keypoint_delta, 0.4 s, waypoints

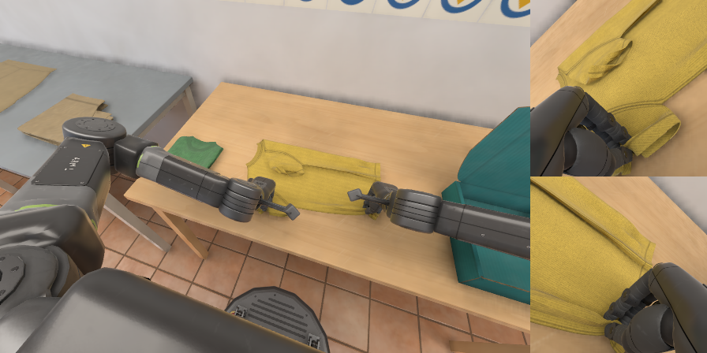R 295 548 286, 1 100 1, 32 -1 95, 0, tips 15 39 125, 23 51 126, 4 51 125, -13 47 122, -28 49 109. L -6 548 299, 0 100 0, -32 0 -95, 0, tips 14 -38 125, 22 -50 126, 5 -50 126, -12 -47 122, -27 -49 109. Base. Head 18 51. Camera 564, -1 80 59, 100 2 0

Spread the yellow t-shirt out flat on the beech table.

R501498503498499494498500494t504534483i496482491m501491495l500500500 L501490502499500499502499508t505466483i497519491m500510495r500500500l500500500 B500500500
